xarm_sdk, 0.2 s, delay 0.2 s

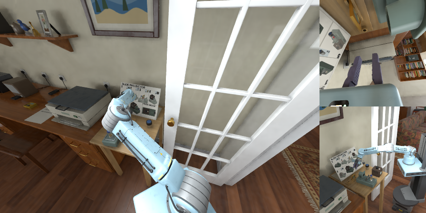R 776 163 174, 43 47 -77, -73 68 1, 27. Head -25 39. Camera 17 148 751, 70 -33 -63, -43 -90 0
arm.set_servo_cartesian([775.7, 162.7, 174.2, 179.1, 39.2, -133.7])
arm.set_gripper_position(314)
head.move(-25.4, 39.3)

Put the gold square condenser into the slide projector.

arm.set_servo_cartesian([791.9, 151.2, 97.4, 179.8, 43.2, -132.6])
